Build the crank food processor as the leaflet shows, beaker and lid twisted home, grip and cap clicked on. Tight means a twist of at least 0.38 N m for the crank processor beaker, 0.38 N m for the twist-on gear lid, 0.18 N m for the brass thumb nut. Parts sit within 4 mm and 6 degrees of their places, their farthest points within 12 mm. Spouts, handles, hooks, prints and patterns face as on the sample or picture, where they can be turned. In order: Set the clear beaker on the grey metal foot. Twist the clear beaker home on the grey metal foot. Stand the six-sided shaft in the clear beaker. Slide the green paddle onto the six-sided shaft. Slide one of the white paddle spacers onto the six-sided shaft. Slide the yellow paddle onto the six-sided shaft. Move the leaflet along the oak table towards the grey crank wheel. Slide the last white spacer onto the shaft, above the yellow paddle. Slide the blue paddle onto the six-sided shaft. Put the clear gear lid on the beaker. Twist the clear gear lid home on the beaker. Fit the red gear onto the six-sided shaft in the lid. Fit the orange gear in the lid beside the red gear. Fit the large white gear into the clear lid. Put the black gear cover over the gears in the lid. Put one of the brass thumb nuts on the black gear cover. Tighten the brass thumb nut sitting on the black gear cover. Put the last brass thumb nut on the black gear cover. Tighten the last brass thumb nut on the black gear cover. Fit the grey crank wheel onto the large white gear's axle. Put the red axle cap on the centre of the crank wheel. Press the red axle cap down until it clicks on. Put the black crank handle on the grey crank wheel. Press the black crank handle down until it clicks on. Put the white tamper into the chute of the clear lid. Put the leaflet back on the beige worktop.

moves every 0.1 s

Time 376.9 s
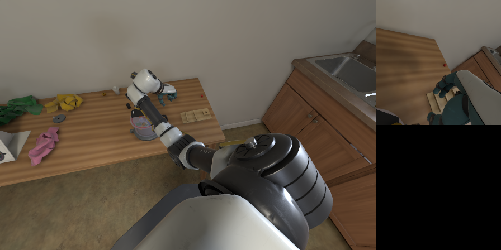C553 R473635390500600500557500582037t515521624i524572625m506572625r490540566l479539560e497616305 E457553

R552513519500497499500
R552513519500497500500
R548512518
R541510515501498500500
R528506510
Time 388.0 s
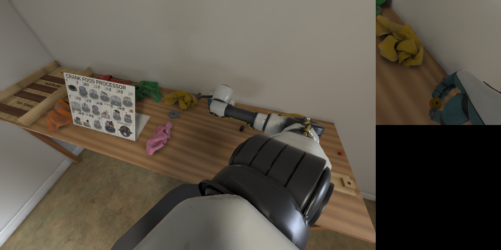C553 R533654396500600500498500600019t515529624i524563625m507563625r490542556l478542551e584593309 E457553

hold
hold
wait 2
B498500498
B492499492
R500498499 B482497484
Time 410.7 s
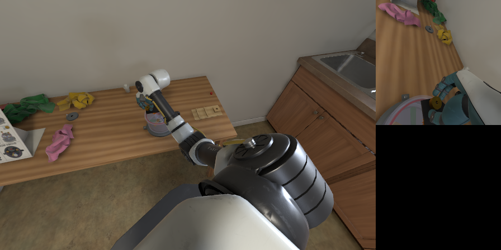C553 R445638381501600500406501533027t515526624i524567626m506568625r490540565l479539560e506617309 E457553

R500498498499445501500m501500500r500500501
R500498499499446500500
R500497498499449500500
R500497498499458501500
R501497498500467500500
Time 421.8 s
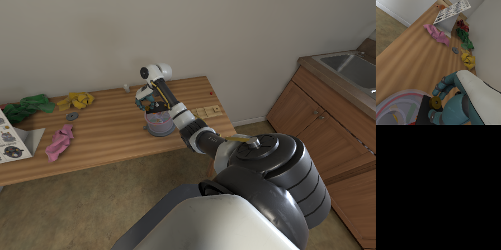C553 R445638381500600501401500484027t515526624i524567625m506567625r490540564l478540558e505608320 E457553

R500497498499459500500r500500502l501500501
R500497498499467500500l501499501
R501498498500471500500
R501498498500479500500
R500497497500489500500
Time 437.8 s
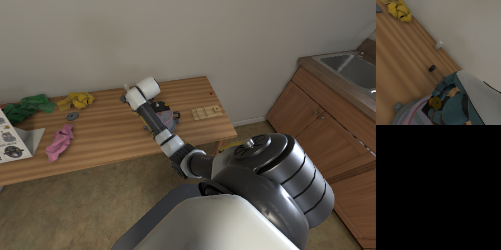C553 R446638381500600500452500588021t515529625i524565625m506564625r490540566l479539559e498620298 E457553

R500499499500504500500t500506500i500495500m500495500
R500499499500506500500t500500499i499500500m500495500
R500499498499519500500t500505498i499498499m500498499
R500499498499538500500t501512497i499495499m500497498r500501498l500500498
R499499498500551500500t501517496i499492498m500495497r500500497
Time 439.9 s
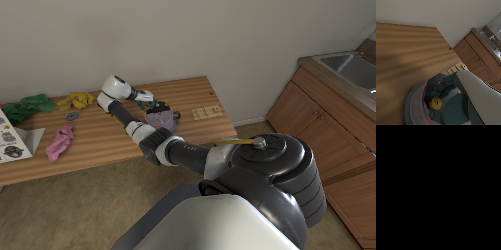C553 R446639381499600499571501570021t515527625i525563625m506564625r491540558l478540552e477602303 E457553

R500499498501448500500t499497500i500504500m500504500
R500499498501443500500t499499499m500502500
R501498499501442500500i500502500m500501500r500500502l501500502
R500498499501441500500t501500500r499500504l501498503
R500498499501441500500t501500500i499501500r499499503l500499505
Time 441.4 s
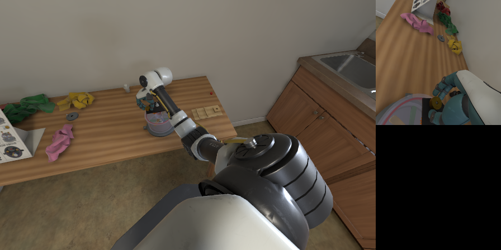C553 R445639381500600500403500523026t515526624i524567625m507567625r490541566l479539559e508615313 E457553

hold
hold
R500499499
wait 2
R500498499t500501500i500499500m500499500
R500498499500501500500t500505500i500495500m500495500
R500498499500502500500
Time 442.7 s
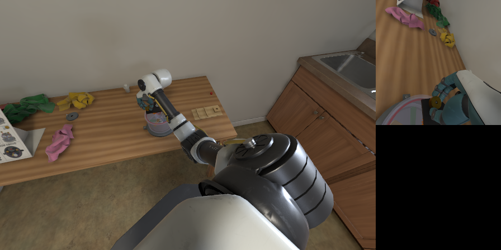C553 R445639381500600499409500540017t513531624i524564625m506562625r490541564l479539558e507617310 E457553

R500498499501524500500t504522492i498487496m500490496r500500497
R499498499500524500500t505518494i498489497m500492497r500500497l501501497
R499498499500524500500t507517495r500500497
R500498499500524499500t509520494i498490497m499491497r500500497l500500498
R500498499500523499500t510523492i498489496m499489496r500500497l500500498
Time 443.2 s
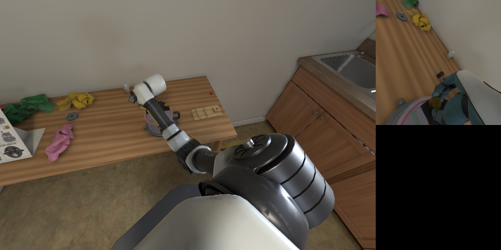C553 R445639381499600500434500575015t510532623i524562625m506562625r490541560l479540554e502620302 E457553

R500498498500517499500t511524491i498488496l500500498
R499498498501511500500r500501498l500501498
R499498498501509500500t512523491r499501498
R499497498500508500500
R498498498500508500500t514523491i496487495m500492496r499501499l500501499
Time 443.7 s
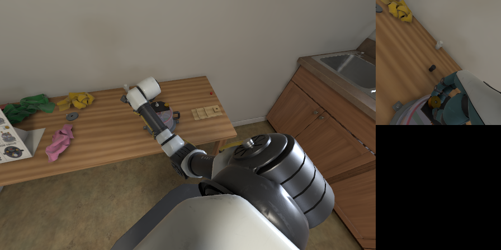C553 R446639381500600500451500587013t509533623i525562625m506559624r490541557l479541552e498620298 E457553

R498498499500508500500
R498498498500508500500
R498497498500508500500t515523491r500501499
R498497498500508500500
R498498499500508500500t516523491i497486495
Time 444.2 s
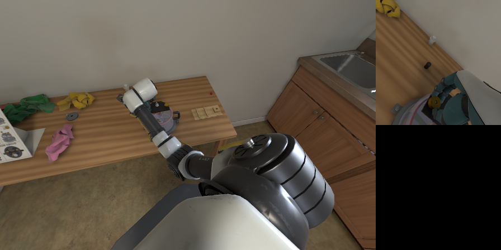C553 R446639381500600500464500593013t509533623i525562625m506559624r490542556l478542551e495620297 E457553

R498498499500508500500
R498497498500508500500t517524491m500493497
R498497498500508500500
R498498499500508500500t518524491i496485495
R500498499500500500500
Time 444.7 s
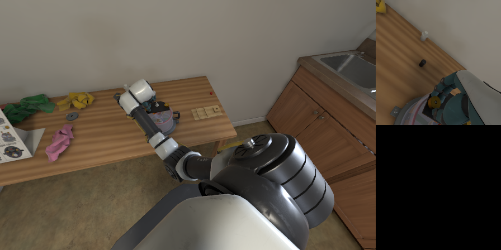C553 R446639381500600500478500597013t509533623i525562625m506559624r490543556l478542551e493619295 E457553

hold
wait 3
Rt515523491i496484494
Rt509511497i498492498m500497499
R499497498t500499500i500501500m500501500
Rt500498500i500503500m500502500
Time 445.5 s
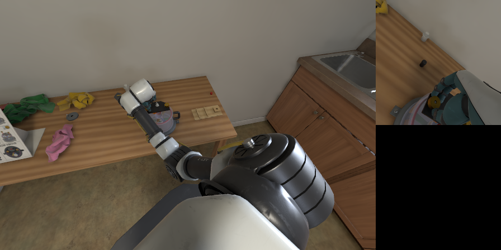C553 R446639381500600500475500597016t509531623i525564626m506560624r490543556l478542551e494619296 E457553

R499495498t501496500i500504500m500504500
R499487498t503492500i499507499m500509500r500499502l500499502
R500479498t505492501i499505500m500510501r500499504l500499503
R500475499t504495501i499503500m500506501r500497505l501497504
R500476499r500499506l501499505
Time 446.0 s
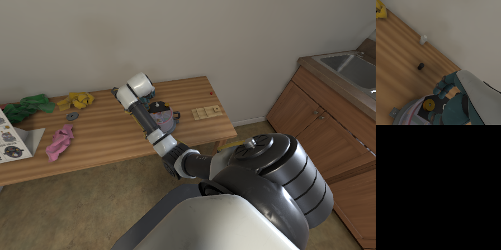C553 R446631381500600500475500597033t514522624i524571625m506571625r490540561l479539555e492618297 E457553

R500483499t501501500i500499500
Rt501501500r500501503l500500503
Rr500500502
Rr500500502l500500502
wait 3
R500498498
hold
hold
R500498498
hold
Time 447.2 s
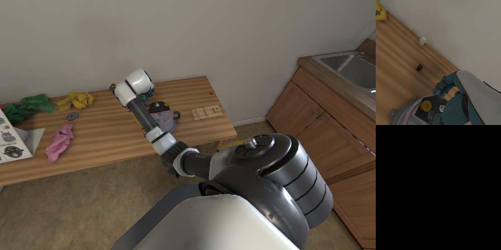C553 R446628381500600500475500597032t515523624i524570625m506570625r490541566l478539560e491617298 E457553

hold
Rt500499500i499502500m500499500
Rt500492502i498511502m499490494
Rt500479502i496523502m499481479
Rt500471499i495530499m500475461
Rt501474497i494524496m501485460
Ri495512496m501496476
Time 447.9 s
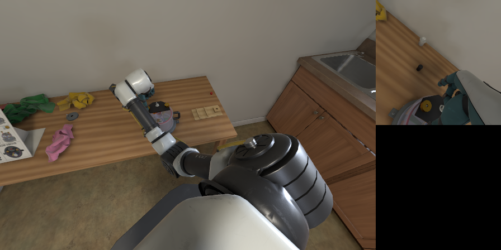C553 R446628381500600500475500597063t515495625i518602625m506544587r490541566l478539560e491617298 E457553

Rm501498491
Rt500498499m500499495
hold
hold
hold
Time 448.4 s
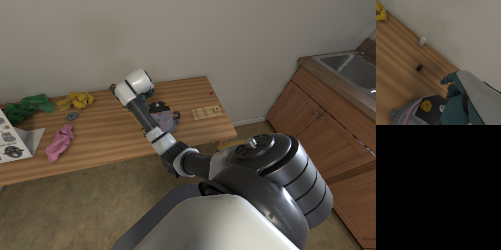C553 R446628381500600500475500597071t515488623i515605623m506543574r490541566l478539560e491617298 E457553

hold
hold
R512500501500495500500t500510502i500490502
R525501503500489500500t500511502i500488502
R536503505500485500500
R539504505500483500500t500503501
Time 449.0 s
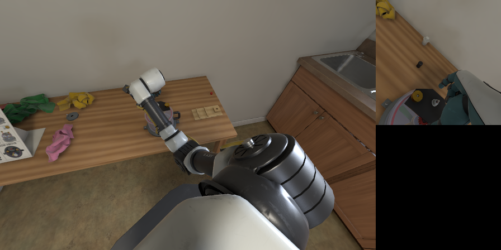C553 R456630383500600500460500592055t515498625i515594625m506543574r490541566l478539560e501620302 E457553

R542505505500482500500t500510501i500490501m500500498r500500499l501500499
R541504505500481500500t500503500i500495500m500500499r500499500l501500500
R540504505500481500500t500512500i500487500m500500498r500500498l500500498
R540505505500482500500t500496499i500506499m500500501r500500501l500500501
R541507505499482500500
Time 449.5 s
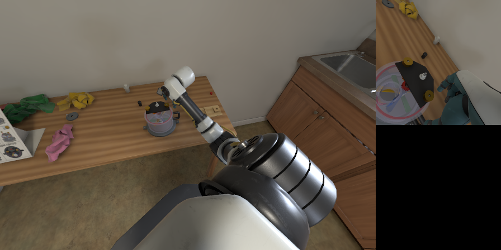C553 R475633386501600501435500576042t515507625i515584626m506543573r490540565l479539558e535619311 E457553

R541508505499482500500
R541509505500482500500
R541511505500482501500
R540512505499482501500
R540513505499482500500
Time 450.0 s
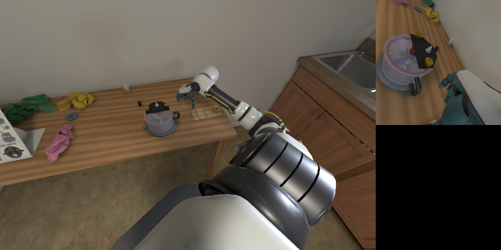C553 R498639390501600500412501548053t515500624i515593625m506543574r490540566l479539560e567602317 E457553

R540513506500481500500
R540513506500481500500
R540512506500482501500
R541512506499482500500
R541512506500482500500
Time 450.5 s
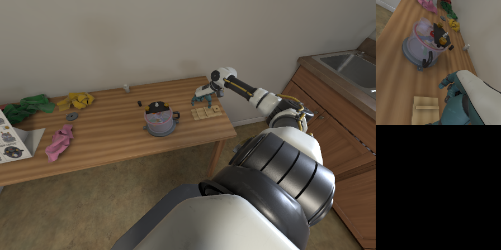C553 R520647394501600500402501518053t515500624i515593625m506543574r490540566l479539560e577587320 E457553

R539512505500482500500
R534510504500484500500
R526508502500487500500
R514504500500492500500
hold
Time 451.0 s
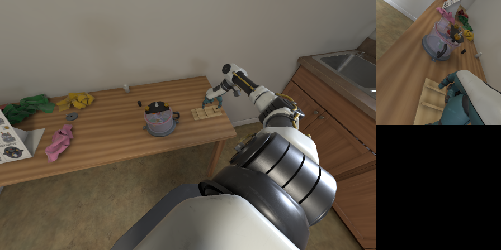C553 R533652396499600500400499496053t515500624i515593625m506543574r490540566l479539560e573588323 E457553

R500498498
hold
R500498499
hold
hold
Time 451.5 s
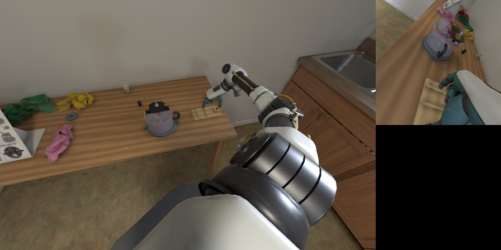C553 R533652396500600500400500496053t515500624i515593625m506543574r490540566l479539560e572588323 E457553

B501500501
B504502503
B509504506
B515507509
B520509512
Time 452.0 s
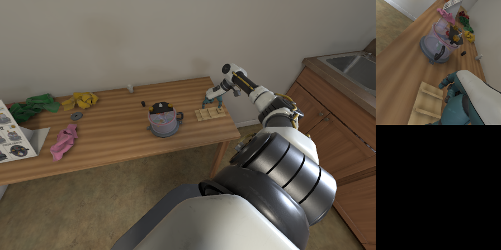C553 R532651396500600500400500496053t515500624i515593625m506543574r490540566l479539560e573588323 E457553

B524511515
B529513518
B533515521
B536517523
B540519525
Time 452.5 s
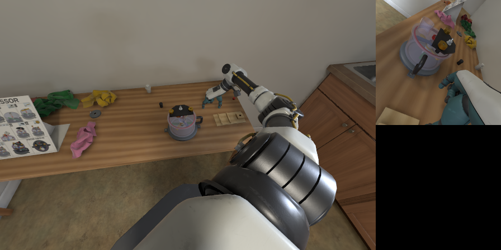C553 R533652396500600500400500496053t515500624i515593625m506543574r490540566l479539560e572588323 E457553

B543520527
B546522530
B547522531
B549523532
B550524532
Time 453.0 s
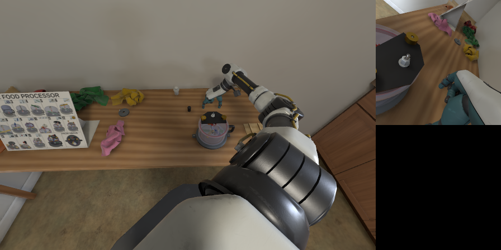C553 R533652396500600500400500496053t515500624i515593625m506543574r490540566l479539560e576588321 E457553

B551524532
B552525533
B551525533
B551524533
B549523532
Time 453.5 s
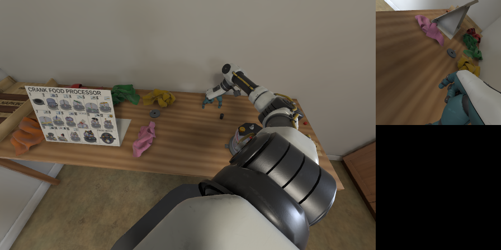C553 R533652396500600500400500496053t515500624i515593625m506543574r490540566l479539560e577588321 E457553

B549523531
B546522530
B544521528
B541519526
B539518525
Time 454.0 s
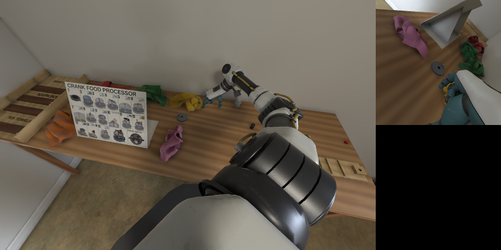C553 R533652396500600500400500496053t515500624i515593625m506543574r490540566l479539560e576588321 E457553

B534516522
B530514519
B526512517
B522510514
B517508511
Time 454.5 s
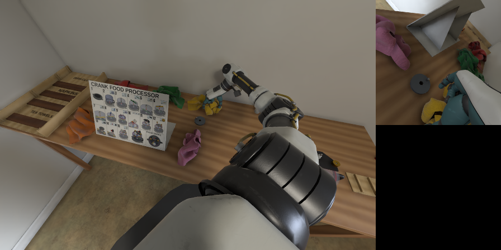C553 R534652396500600500400500496053t515500624i515593625m506543574r490540566l479539560e575588322 E457553

B512505507
B507503504
hold
hold
R497500494500495500500
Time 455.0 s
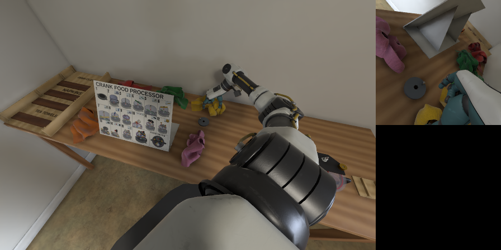C553 R533652396500600500400500495053t515500624i515593625m506543574r490540566l479539560e573588323 E457553

R492503490500490500500
R487506488500486500500
R487508487500484500500
R487508486500483500500
R488508486500484500500
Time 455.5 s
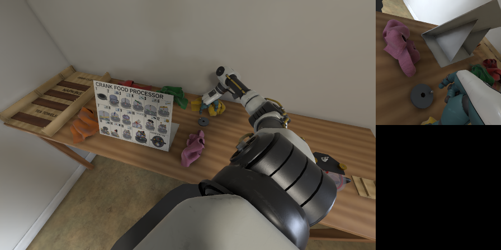C553 R528656390500600500405500469053t515500624i515593625m506543574r490540566l479539560e567594324 E457553

R488507485500483500500
R489507486500484500500
R490506488500486499500
R492505490500489499500
R495502494500494500500
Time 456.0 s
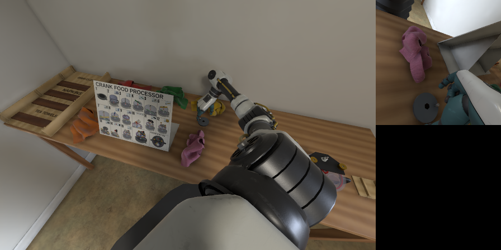C553 R523660385500600500415500447053t515500624i515593625m506543574r490540566l479539560e559599324 E457553

R498499497
R500498498500500500500
hold
hold
R500503499500495500500
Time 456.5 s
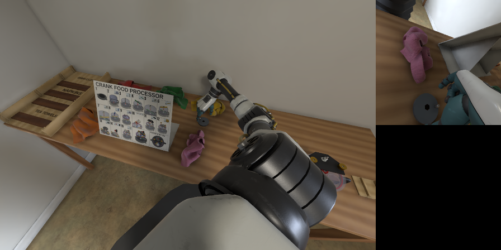C553 R523660384500600500416500446053t515500624i515593625m506543574r490540566l479539560e558599324 E457553

R499508499501489500500
R498514499500488500500
R499516499500490499500
R499517498500494499500
R499516498
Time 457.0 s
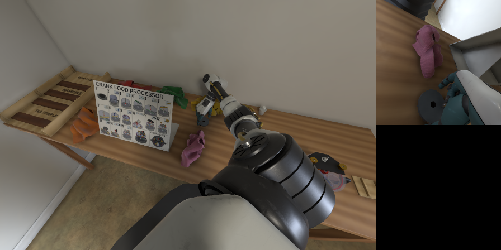C553 R523669384500600500425500433053t515500624i515593625m506543574r490540566l479539560e547601327 E457553

R500509498
hold
hold
Rt500505500i500493500
hold
Rt500505500i500493501
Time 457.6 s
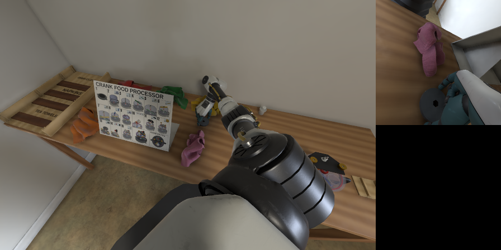C553 R523670385500600500425500433047t515504624i515589625m506543574r490540566l479539560e544602328 E457553

Rt500505500i500493501
Rt500505500
Rt500504500i500496500
Rt500499500i500496500
Rt500503500i500497500r500500499l500500499
Rt500509500i501491500m500500498r500500497l500500498
Rt500515499i501486499m500500497l501500497
Ri501485499m500500497r500500497
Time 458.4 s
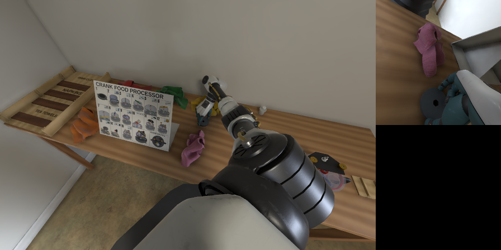C553 R523670385500600500425500433040t515510624i515586625m506543572r490540564l479539558e544602328 E457553

Rt501514499i501484499m500500497r500500497l501501497
Rt501514499m500500497r500500497
Rm500500497r500500497l500500498
Rm500500497r500500497l500500498
hold
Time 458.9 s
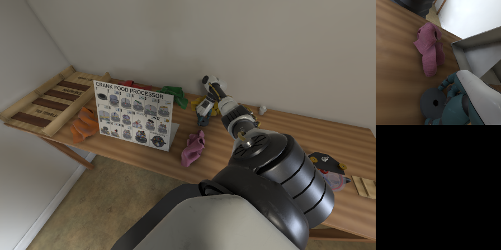C553 R523670385500600500425500433040t515510624i515586625m506543567r490540559l479540554e544602328 E457553

R499492499500501500500m500500497r500501497l500501498
R497480501500503500500
R494474502501508500500i501484499m500500497l500501498
R493477502501514500500
R493483502500518500500m500501498r500501499
